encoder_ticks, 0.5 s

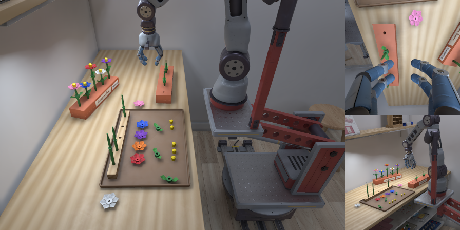R joints 13 5 128 -14 46 -1, 666 -131 185, -1 -18 -98, 100 -4 0, 37, tips 18 -26 147, 18 26 147, -18 26 146, -18 -27 146. Torso joints 358. Base. Camera 576 927 658, -1 -80 -60, -100 1 1
2198,2100,3505,1886,2575,2034,37,18,-26,147,18,26,147,-18,26,146,-18,-27,146,358,0,0,2048

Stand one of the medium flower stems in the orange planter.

2012,2155,3425,1904,2632,2206,37,18,-26,147,18,26,147,-18,27,146,-18,-27,146,358,0,0,2048
